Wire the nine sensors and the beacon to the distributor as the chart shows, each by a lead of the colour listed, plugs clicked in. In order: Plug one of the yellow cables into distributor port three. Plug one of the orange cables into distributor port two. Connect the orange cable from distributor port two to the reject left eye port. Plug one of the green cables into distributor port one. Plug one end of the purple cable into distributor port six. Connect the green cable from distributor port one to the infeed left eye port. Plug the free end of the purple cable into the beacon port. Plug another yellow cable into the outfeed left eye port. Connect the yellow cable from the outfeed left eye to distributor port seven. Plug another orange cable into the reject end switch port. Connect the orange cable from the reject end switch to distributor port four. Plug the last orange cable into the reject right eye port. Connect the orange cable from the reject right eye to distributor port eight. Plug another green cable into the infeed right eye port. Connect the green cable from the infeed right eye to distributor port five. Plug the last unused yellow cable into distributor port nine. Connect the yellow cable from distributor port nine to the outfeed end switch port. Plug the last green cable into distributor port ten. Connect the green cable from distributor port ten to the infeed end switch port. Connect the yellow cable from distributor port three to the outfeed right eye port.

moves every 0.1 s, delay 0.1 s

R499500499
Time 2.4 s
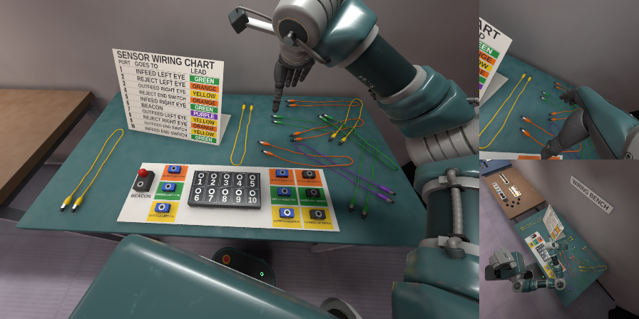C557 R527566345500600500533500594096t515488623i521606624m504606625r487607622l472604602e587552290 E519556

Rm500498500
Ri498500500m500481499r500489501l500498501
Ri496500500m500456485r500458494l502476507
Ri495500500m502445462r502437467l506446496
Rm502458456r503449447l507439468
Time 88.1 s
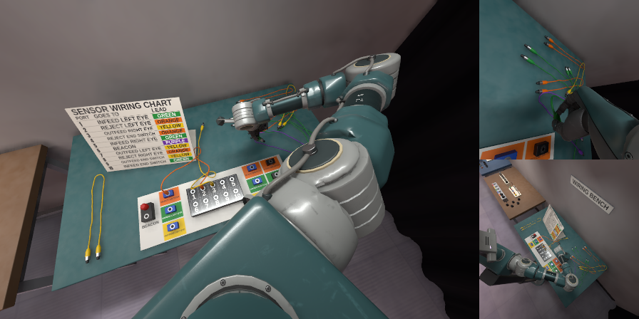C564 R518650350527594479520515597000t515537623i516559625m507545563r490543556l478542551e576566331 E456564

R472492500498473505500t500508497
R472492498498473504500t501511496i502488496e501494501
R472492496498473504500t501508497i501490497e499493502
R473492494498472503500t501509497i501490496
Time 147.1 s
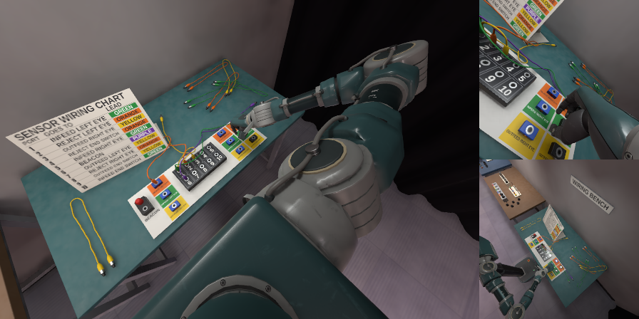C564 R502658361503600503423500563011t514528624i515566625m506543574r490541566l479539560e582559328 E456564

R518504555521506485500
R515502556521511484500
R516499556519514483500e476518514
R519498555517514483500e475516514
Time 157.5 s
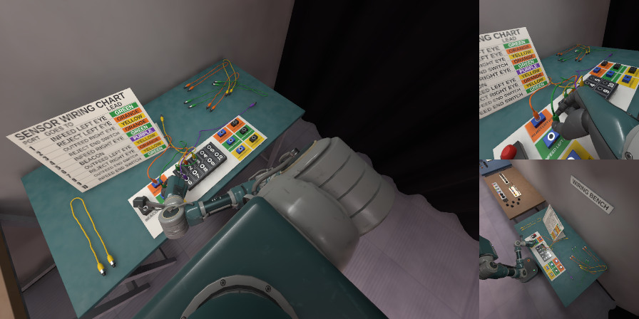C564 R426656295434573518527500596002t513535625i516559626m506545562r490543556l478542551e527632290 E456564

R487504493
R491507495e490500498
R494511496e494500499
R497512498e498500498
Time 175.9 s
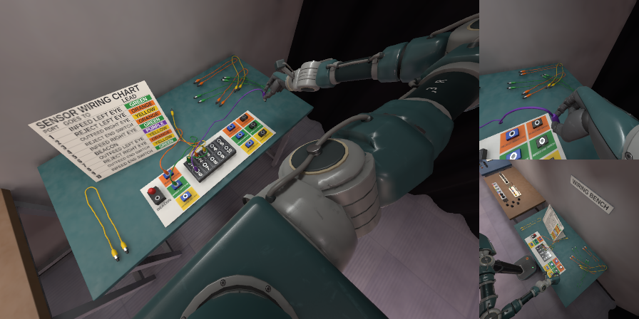C564 R528627389450587501502500600002t514534624i516558626m507545563r490543556l478542551e595538311 E456564

B499560515
B499564516
B499567517
B499569518
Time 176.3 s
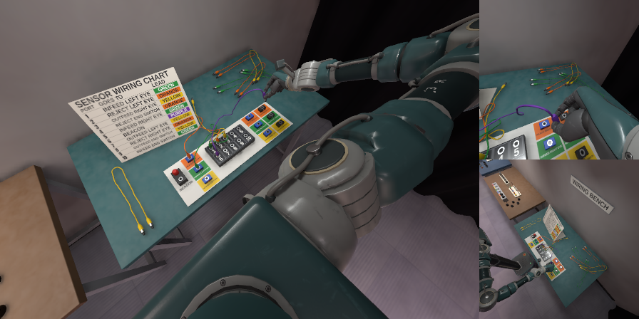C564 R528627389450587501502500600002t514534624i516558626m507545563r490543556l478542551e595538312 E456564

B499569518
B499568517
B499567517
B499564516
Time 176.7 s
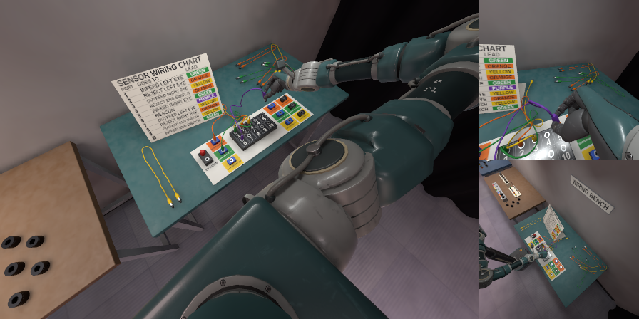C564 R529627389450587501502500600002t514534624i516558626m507545563r490543556l478542551e595538312 E456564

B499560515
B499555514
B500550513
B500543511
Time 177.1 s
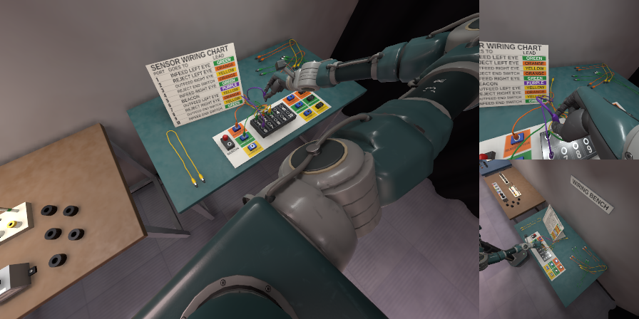C564 R529627390450587501502500600002t514534624i516558626m507545563r490543556l478542551e596538313 E456564

B500535509
B500527507
Rt501512497i502487495 B500519505
B500510502
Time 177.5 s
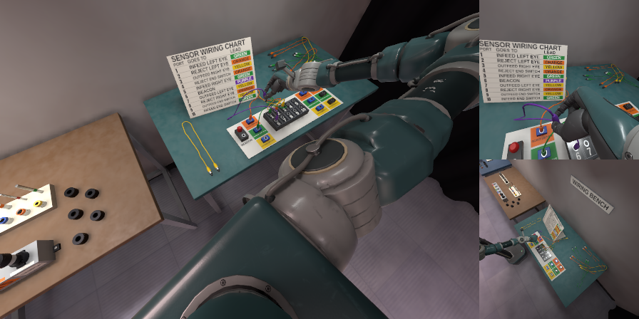C564 R529627390450587501502500600002t514534624i516558626m507545563r490543556l478542551e596538313 E456564

hold
hold
hold
hold
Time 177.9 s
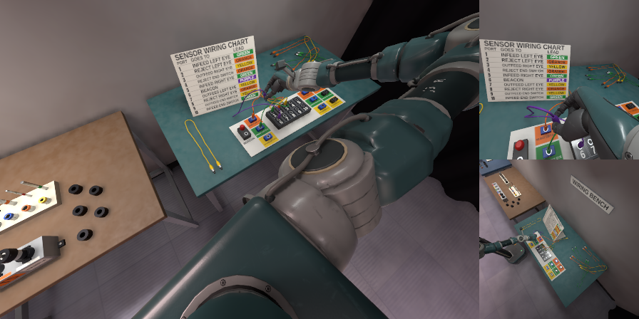C564 R529628390450587501502500600002t512533624i516557625m507545563r490543556l478542551e595538312 E456564

hold
hold
hold
Rt504513496i502489496
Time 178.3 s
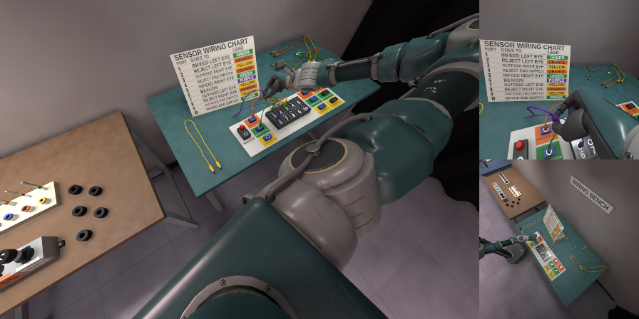C564 R529627389450587501502500600002t512533624i516557625m507545563r490543556l478542551e595538312 E456564

hold
hold
hold
hold
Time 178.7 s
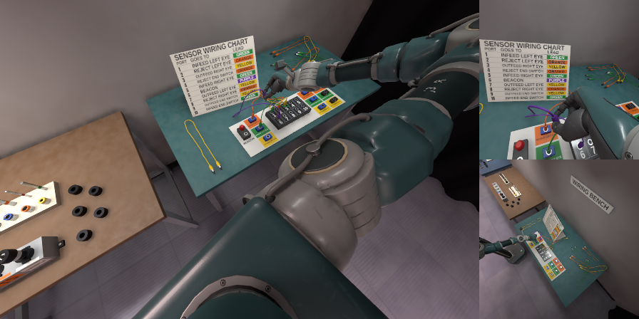C564 R529627389450587501502500600002t513534624i517558626m507545563r490543556l478542551e595538312 E456564

R495503501498501503500
R490506504495501506500
R487509505495501508500
R486511504495501508500
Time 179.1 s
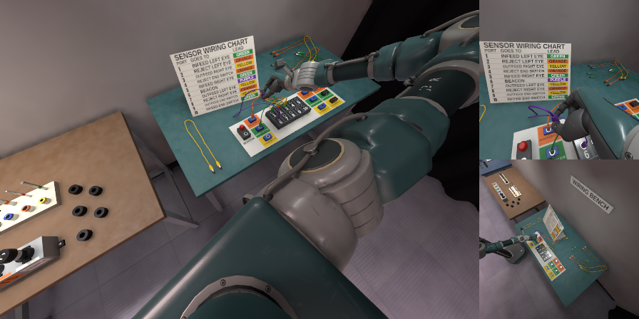C564 R526629391446584498502504600002t513534624i517558626m507545563r490543556l478542551e593538315 E456564

R487510503496501507500
R489510501497500506500
R488508501497500507500
R486511500497500508500
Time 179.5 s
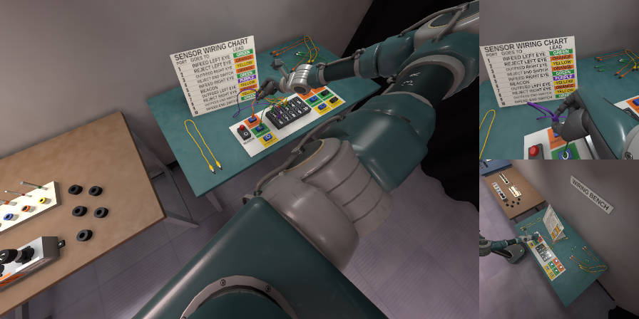C564 R521633393437578494502510599002t513534624i517558626m507545563r490543556l478542551e588540321 E456564

R484512499497500508500
R484512498498500507500
R484511497499499507500
R484509494500499506500
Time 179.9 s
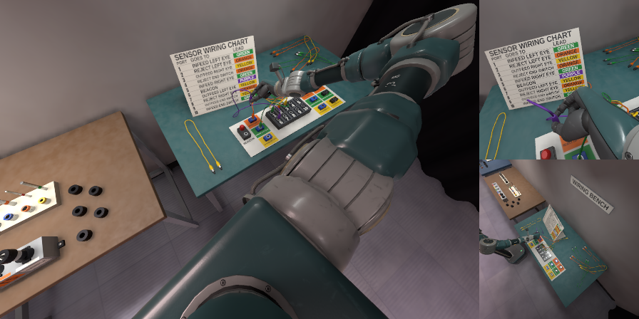C564 R514638394429570490501515599002t513534624i517558626m507545563r490543556l478542551e585546325 E456564

R484508491501499505500
R483504489503499503500
R486503486503500502500
R490501485503500501500
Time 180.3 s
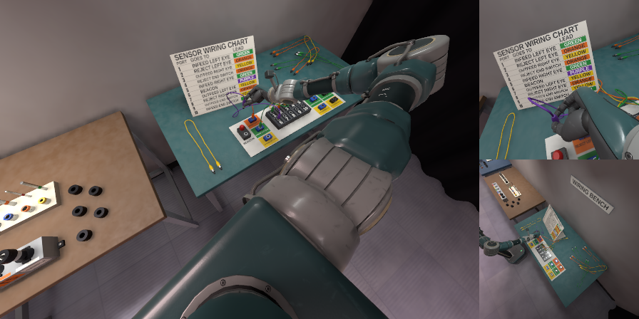C564 R506641392424564489497514599002t513534624i517558626m507545563r490543556l478542551e585556325 E456564

R493499486504500499500
R494498487504501499500
R493499487503501499500
R492498484504502498500
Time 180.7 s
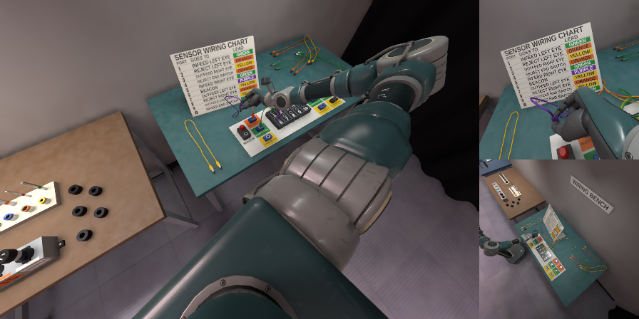C564 R503642387424564492498509600002t513534624i517558626m507545563r490543556l478542551e585555325 E456564

R494496480505503497500
R498496478505505496500e493479508
R502496479505507497500
R505498482503508497500t504514496i501488496
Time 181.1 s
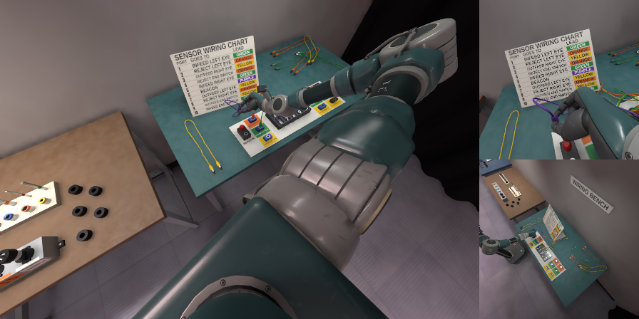C564 R502641380426568501503503600002t513534624i517558626m507545563r490543556l478542551e583548327 E456564

R507497487502509498500t504513496
R509498488501509498500
R510499489501509498500t503512496
R510500491500509498500t502512496
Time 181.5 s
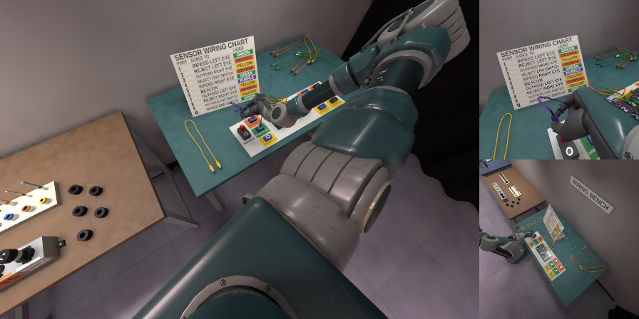C564 R505640375430570513516499599002t515534624i516558626m507545563r490543556l478542551e580542329 E456564

R510501492500510499500
R510503492499510499500
R511505492499509499500
R511508493499509499500
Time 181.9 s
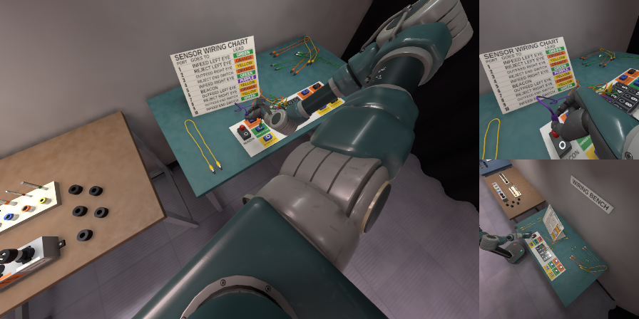C564 R510641372434572522531498595002t515534624i516558626m507545563r490543556l478542551e579542329 E456564

R511511494499509500500
R509514495499508500500
R507518496499506499500
R505519498500504500500
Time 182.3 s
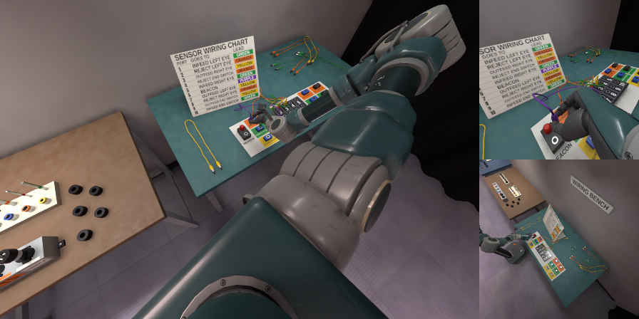C564 R515646370438573529543500590002t515534624i516558626m507545563r490543556l478542551e583548327 E456564

R502518498500503500500
R500512498
Rt501512496
R500500499
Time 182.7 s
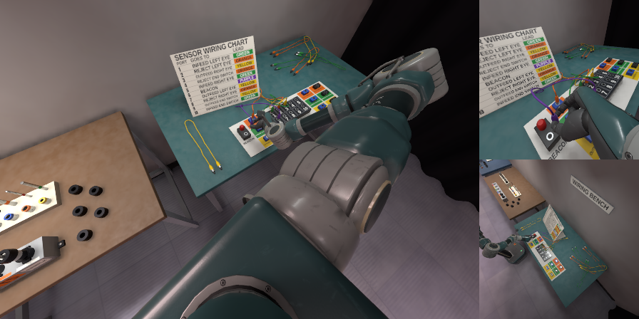C564 R516654370440573532547500588002t515534624i516558626m507545563r490543556l478542551e588560322 E456564

hold
hold
hold
R494501499
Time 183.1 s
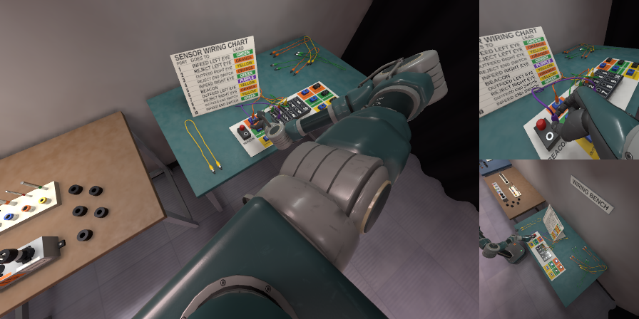C564 R516654370440573532547500588002t514534624i516558626m507545563r490543556l478542551e588560322 E456564

R488502498
R485503498
R486504498
R490508498
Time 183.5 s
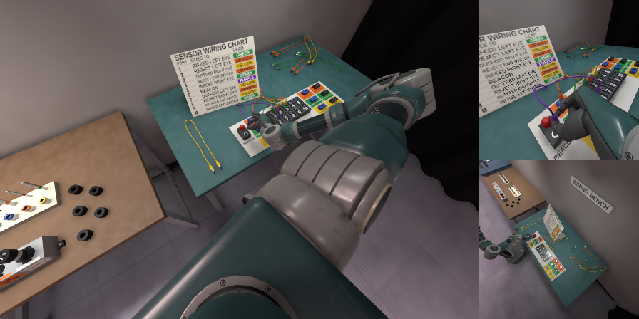C564 R511655370440573532547500588002t514534624i516558626m507545563r490543556l478542551e589567319 E456564

R494512498
R497512499
R499510499t501511496
R499505499
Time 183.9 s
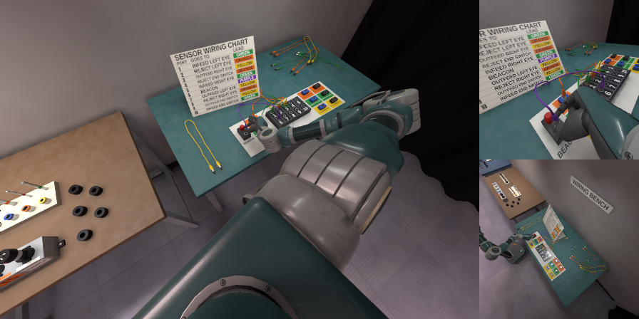C564 R509660370440573532547500588002t514534624i516558626m507545563r490543556l478542551e589576315 E456564

hold
hold
hold
R500500498
R500501497
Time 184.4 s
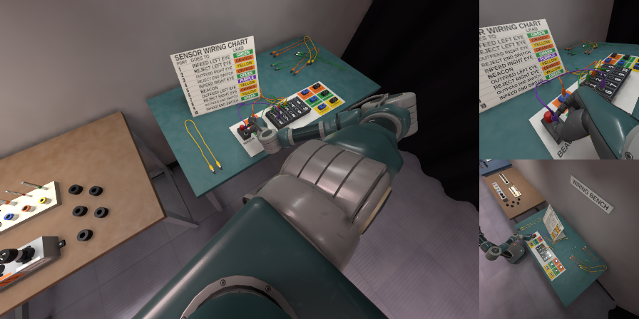C564 R509661370440573532547500588002t514534624i516558626m507545563r490543556l478542551e589578315 E456564

R500503498
R500503499
R500504498
R500505498
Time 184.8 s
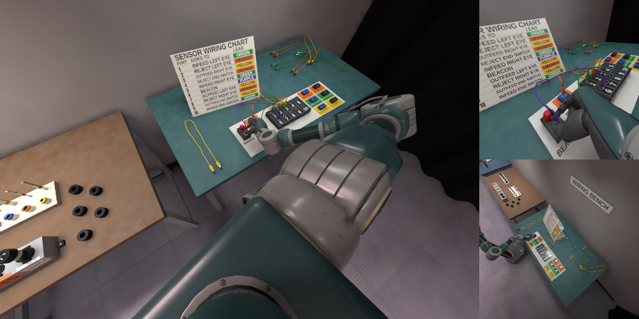C564 R509662369440573532547500588002t514534624i516558626m507545563r490543556l478542551e589579314 E456564

hold
hold
R500501499t501514496i502485494
Rt501517495i503482493
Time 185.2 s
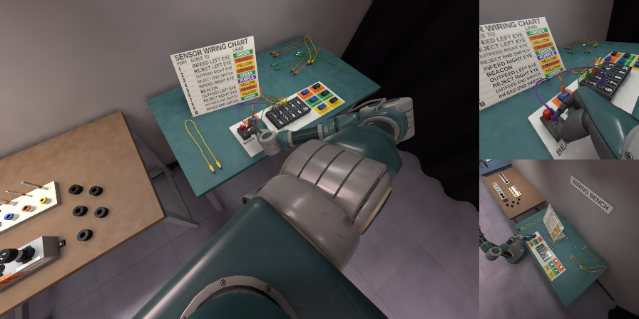C564 R509663369440573532547500588002t514534624i516558626m507545563r490543556l478542551e589580314 E456564

Rt502521493i504478491
R500502499t502524491i504477489
Rt503526489i505474487
R500502499
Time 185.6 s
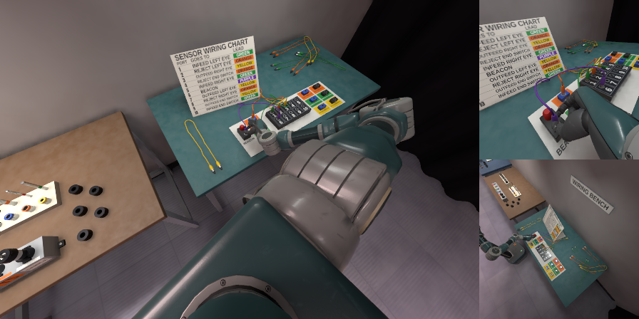C564 R509664369440573532547500588001t514535624i516557625m507545563r490543556l478542551e589580314 E456564

Ri505475488
hold
hold
R500501498t503530486i506470484
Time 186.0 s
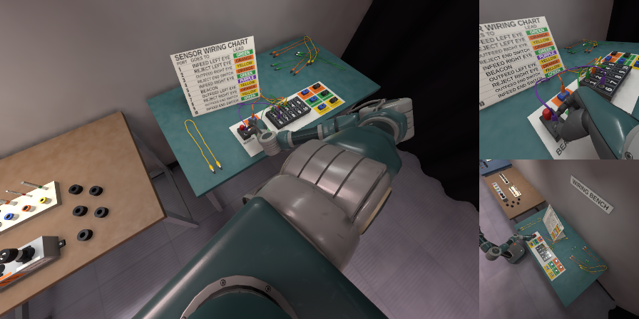C564 R509664369440573532547500588001t514535624i516557625m507545563r490543556l478542551e589581314 E456564

R501501498t503531485i506469483
R501503498
R500504498
R500506498
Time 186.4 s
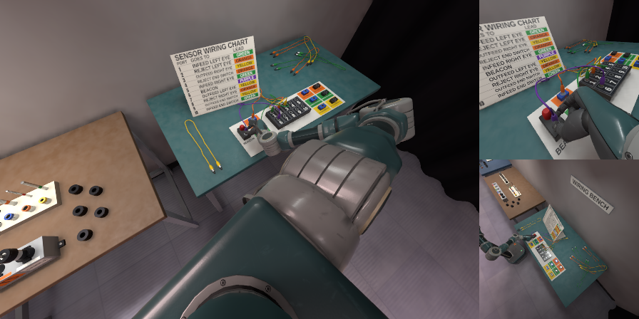C564 R510664369440573532547500588001t513535624i517557625m507545563r490543556l478542551e589581313 E456564

R500508499
R500508498
R500509498
R500509499
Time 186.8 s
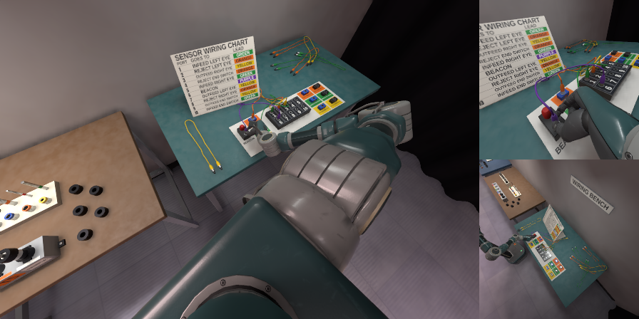C564 R510665369439573532547500588001t514535623i517557625m507545563r490543556l478542551e589582313 E456564

R499508498
hold
hold
R499505499
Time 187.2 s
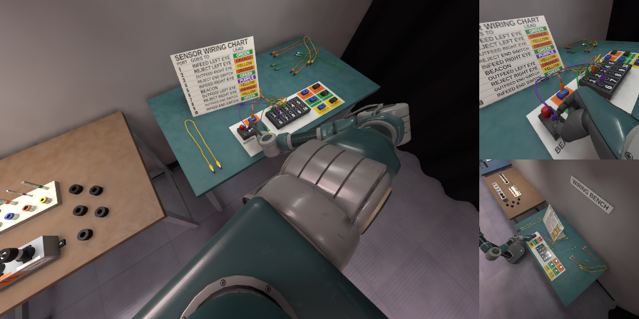C564 R510666370439573532547500588000t514536623i517557625m507545563r490543556l478542551e589583313 E456564

R500502499
R500499499
R499497499
R499496499
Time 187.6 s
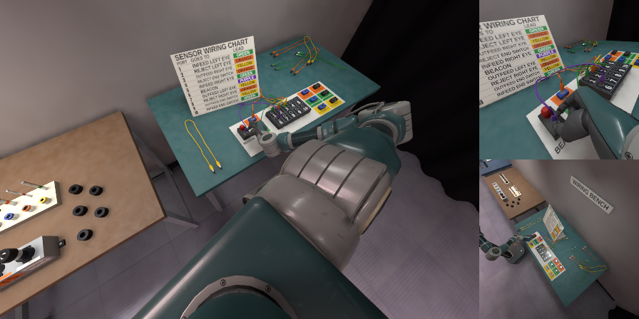C564 R510666369440573532547500589000t513536623i517557625m507545563r490543556l478542551e589582313 E456564

R500496499
Rt506527488i505471485
Rt507529487i506469483
hold
hold
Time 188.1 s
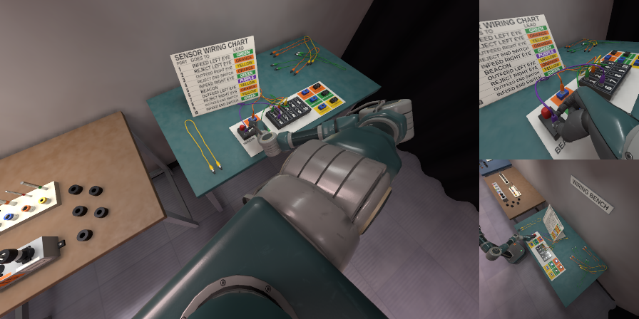C564 R510665368440573531547501588000t511536623i516557625m507545563r490543556l478542551e589581313 E456564

R500499499
R500500499t506523491i505476489
Rt502508498i501491497
R500499499t500499500i500501500
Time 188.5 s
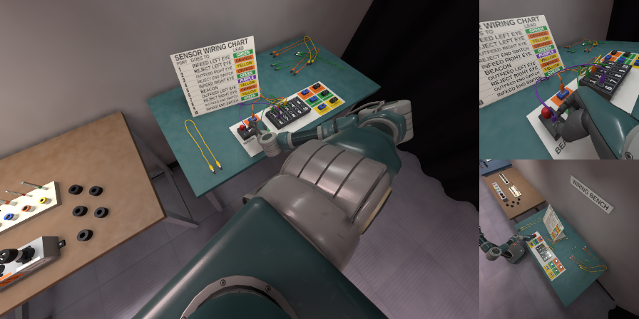C564 R510665369440573532547500588000t511536623i516557625m507545563r490543556l478542551e589582313 E456564

Rt500499500i500501500
Rt500499500i500502500
Rt501499500i500502500
Rt501495500i499506500m500500502r500499501l500499501
Rt503494500r500500503l500500503
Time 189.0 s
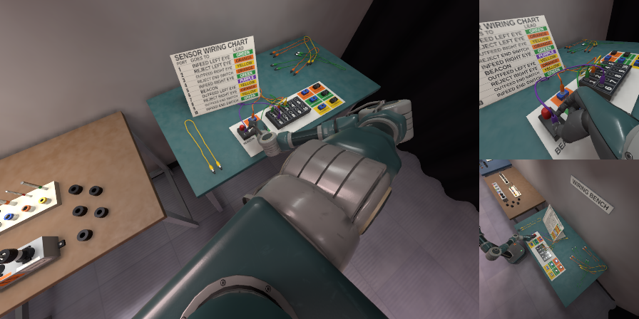C564 R510665369440573532547500588004t510533623i516559626m507545563r490543556l478542551e589581313 E456564

Rt504495501m500499507r500498506l500499504
Rt503498501m500499504r500499503l501497504
Rt502500501i500501500m500499507r500497504l501498505
Rm500500505r500498504
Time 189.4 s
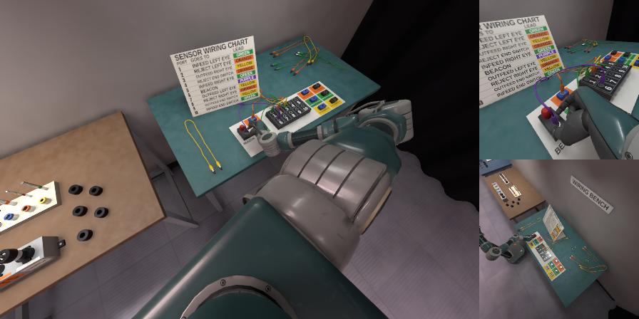C564 R510665369440573532547500588012t514527624i515565626m507544568r490541561l478540555e589581313 E456564

Rm499500505
Rl500500502
Rr500501501
Rm500500501r500501501
Rr500501501e498496505
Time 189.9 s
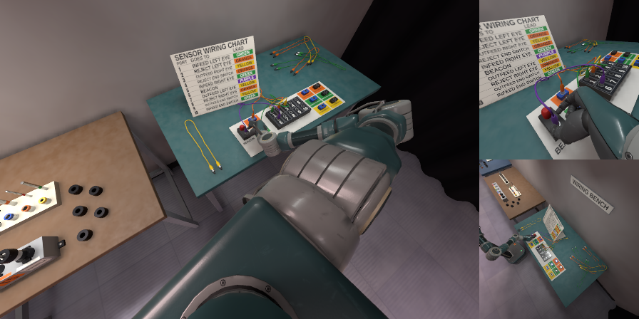C564 R510665369440573532547500588011t515528625i515566626m506543574r490539565l478539559e589581313 E456564

Re497492509
R500497499e497490510
R507489493500498500500e501474512
R514479487498495500500e501455516
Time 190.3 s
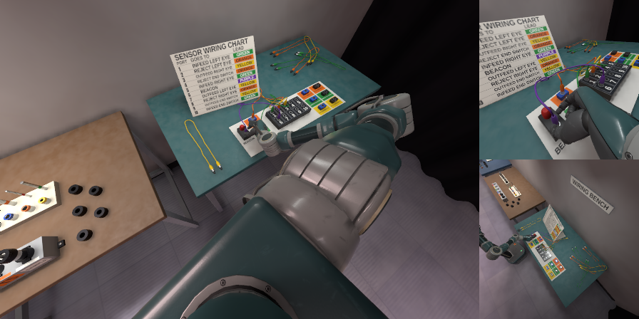C564 R510665369440573532547500588011t515528625i515566626m506543574r490540566l478539560e588579316 E456564

R514475482496491500500
R509476479494487500500
R505481479493485500500
R502485480492485500500
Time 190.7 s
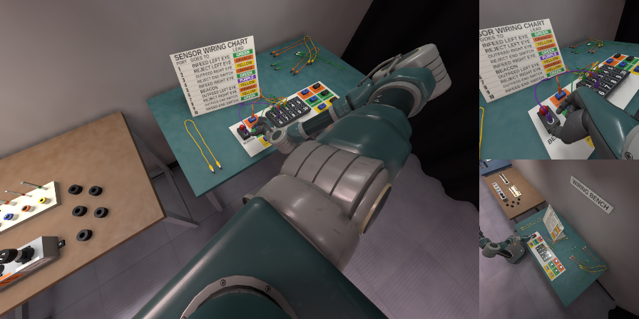C564 R515655362436575520535505593011t515528625i515566626m506543574r490540566l478539560e586555325 E456564

R500487482491485499500
R499488482491485499500
R498490483491486499500
R497492484490487498500
